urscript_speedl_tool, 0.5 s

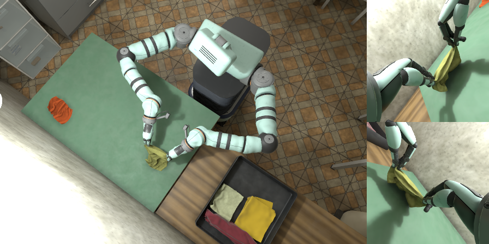R -182 1170 193, -10 92 -37, -24 -38 -89, 0, tips 15 46 102, 17 52 106, 4 29 99. L -77 1170 121, -31 92 -22, 75 38 54, 0, tips 14 -37 105, 19 -46 106, 3 -40 105. Base. Camera 1245, -1 97 25, 100 1 0

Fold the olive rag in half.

speedl(in_tool([0.028, -0.084, -0.001, 0.00, 0.00, 0.00]), a=5) # right
rq_move(255) # right
set_thumb([0.000, 0.000, 0.000]) # right
set_index([0.000, 0.000, 0.000]) # right
set_middle([0.000, 0.000, 0.000]) # right
speedl(in_tool([0.027, 0.085, -0.001, 0.00, 0.00, 0.00]), a=5) # left
rq_move(255) # left
set_thumb([0.000, 0.000, 0.000]) # left
set_index([0.000, 0.000, 0.000]) # left
set_middle([0.000, 0.000, 0.000]) # left
set_base([0.000, 0.000, 0.000])
